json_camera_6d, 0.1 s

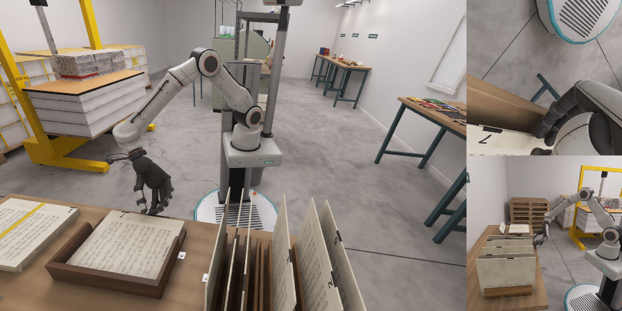R -302 192 753, 18 79 -59, 51 44 74, 15, tips 21 49 176, 30 86 179, 5 84 179, -18 85 172, -39 88 155. Camera 616, 5 -86 -51
{"arm": {"position": [-0.302, 0.192, 0.753], "rotation": [-0.842, 0.436, 0.318, 0.507, 0.439, 0.742], "gripper": 0.015, "thumb": [0.021, 0.049, 0.176], "index": [0.030, 0.086, 0.179], "middle": [0.005, 0.084, 0.179], "ring": [-0.018, 0.085, 0.172], "little": [-0.039, 0.088, 0.155]}}

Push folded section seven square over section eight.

{"arm": {"position": [-0.301, 0.188, 0.750], "rotation": [-0.837, 0.440, 0.326, 0.517, 0.440, 0.734], "gripper": 0.013, "thumb": [0.021, 0.049, 0.176], "index": [0.030, 0.082, 0.177], "middle": [0.005, 0.084, 0.179], "ring": [-0.018, 0.084, 0.172], "little": [-0.039, 0.088, 0.155]}}
